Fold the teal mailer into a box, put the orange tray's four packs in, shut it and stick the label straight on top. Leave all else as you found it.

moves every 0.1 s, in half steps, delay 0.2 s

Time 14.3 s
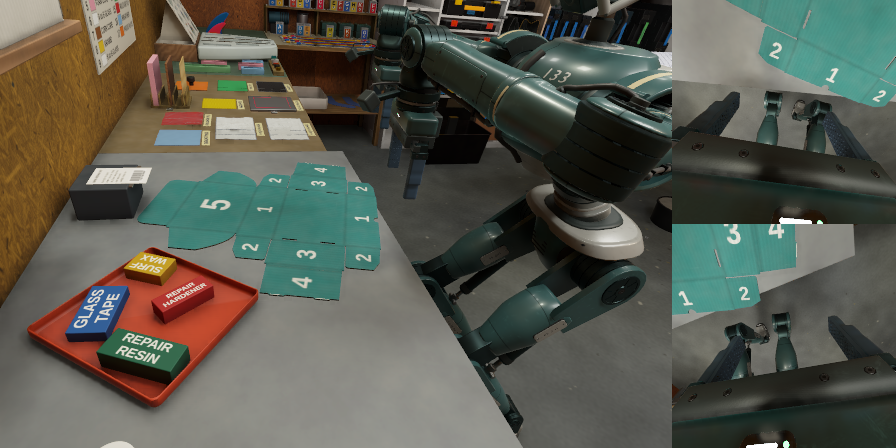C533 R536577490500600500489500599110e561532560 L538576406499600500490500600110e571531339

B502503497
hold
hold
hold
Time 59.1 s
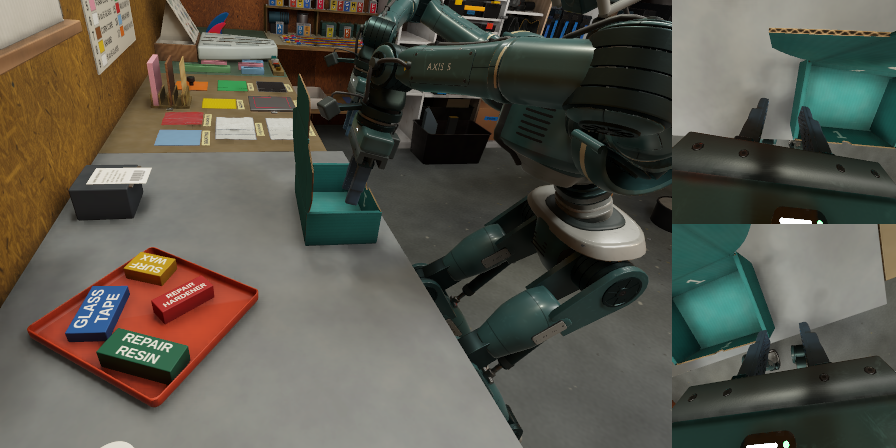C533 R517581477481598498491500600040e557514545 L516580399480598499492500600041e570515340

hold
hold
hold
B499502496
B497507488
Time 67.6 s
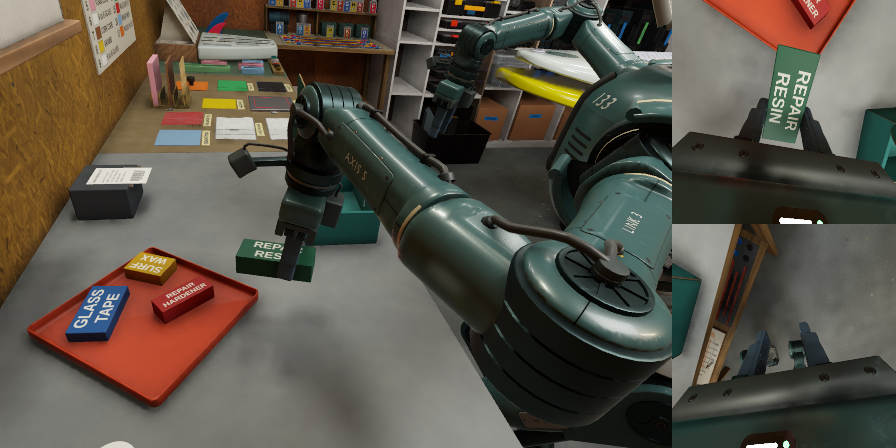C533 R572581485486599510559500581040e648514511 L497586358481598502510500600041e541542290

L593502588501490498500e452452557
L580502598501492498500
L552504609499492497500
L525504620501490498500
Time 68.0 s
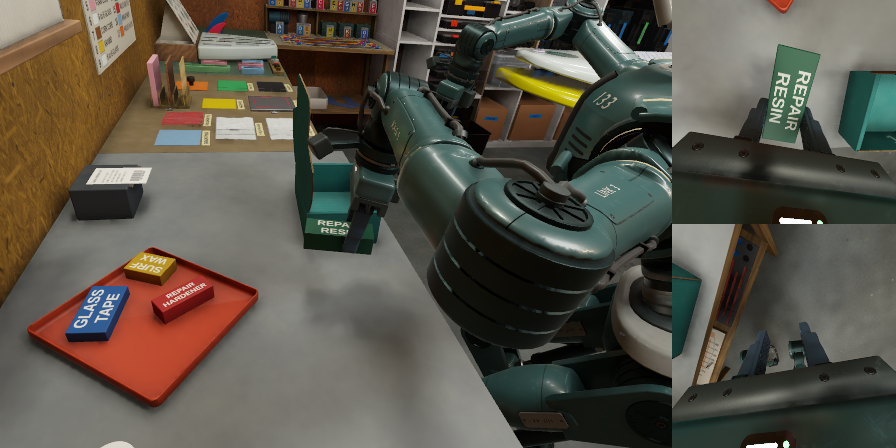C533 R572581485486599510559500581040e648514511 L517586375481598500503500600041e534535298

L500506626501490498500
L485506628501490498500e465466637
L478508628501490498500e477476633
L475508629501490498500e488486627
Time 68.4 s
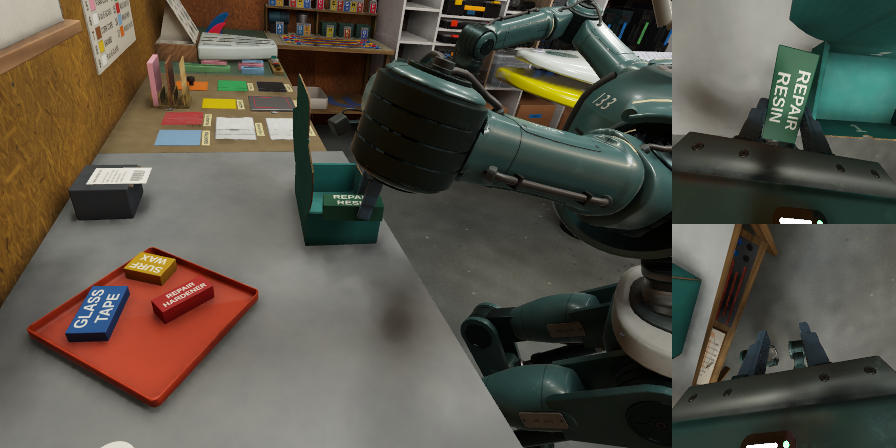C533 R572581485486599510559500581040e648514511 L521586400482598498496501600041e521525324

L476508627501492498500
L476506627503492499500
L477506625503492499500
L478506616502492501500
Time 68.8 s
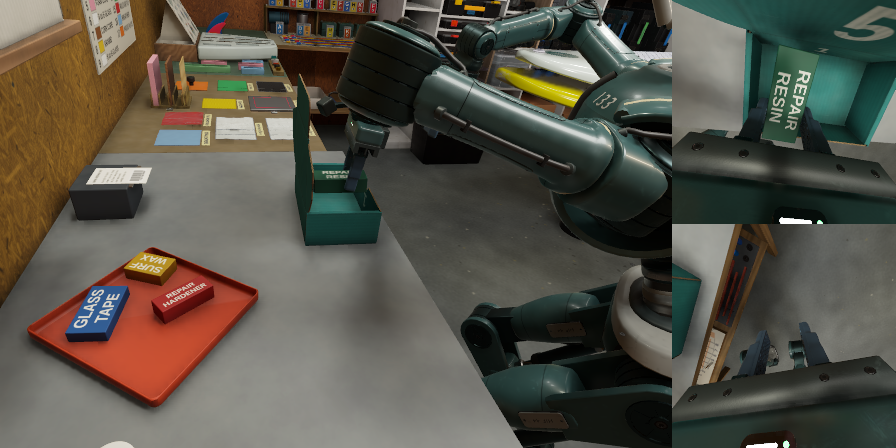C533 R572581485486599510559500581040e648514511 L516587427482598497489501599041e518521352

L484506592502494501500
L489506562502496501500
L494504532
L499502513
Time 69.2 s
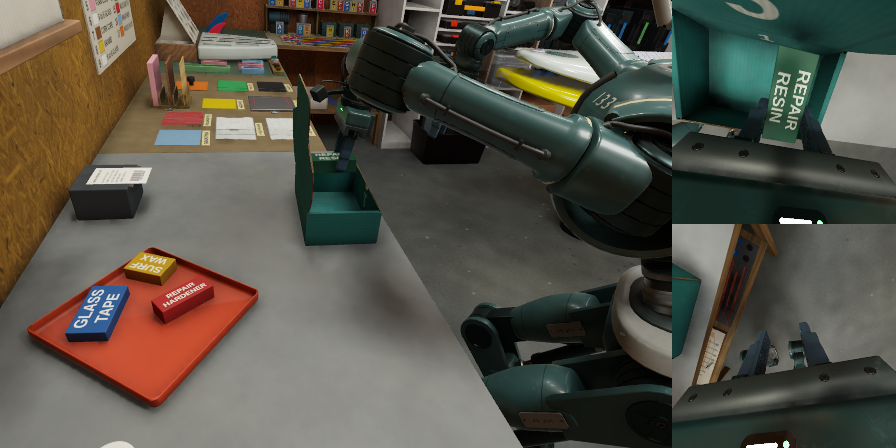C533 R572581485486599510559500581040e648514511 L511588448482598496483501599041e522525375

hold
hold
L500516500
L497536501e500510504
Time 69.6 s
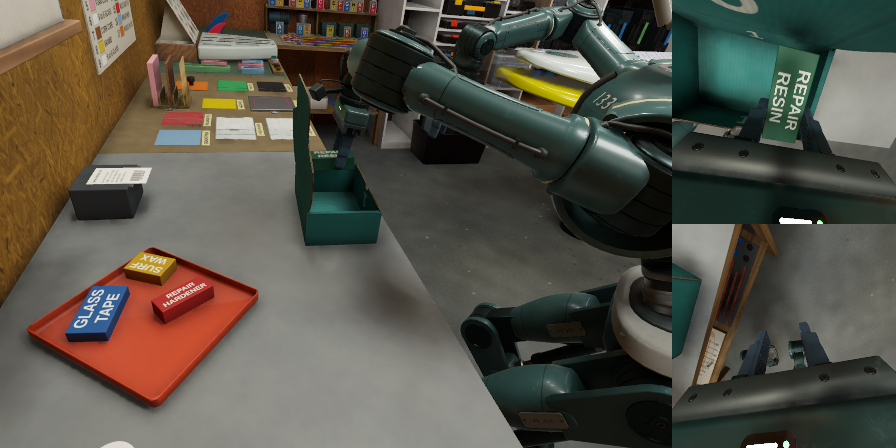C533 R572581485486599510559500581040e648514511 L511588451482598497483500599041e523526379

L497560501
L497572501
L497568501
L497552501
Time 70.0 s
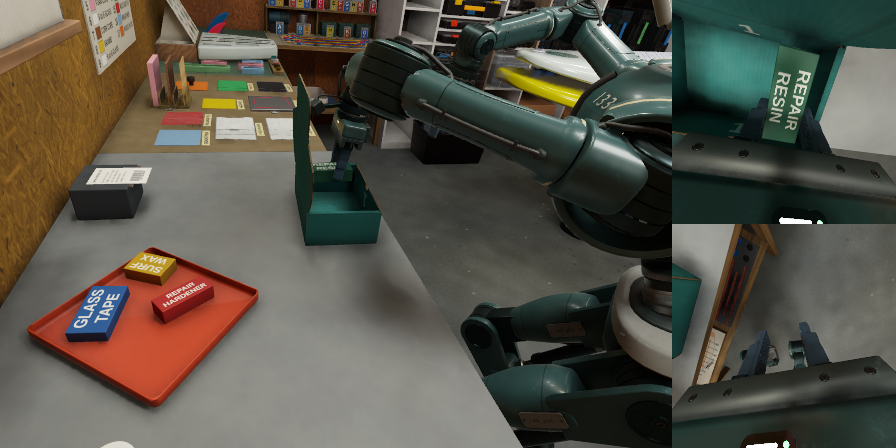C533 R572581485486599510559501581040e648514511 L510598451482598497483500599041e523529379

L500536500
L500526500
L500522500
L500518500
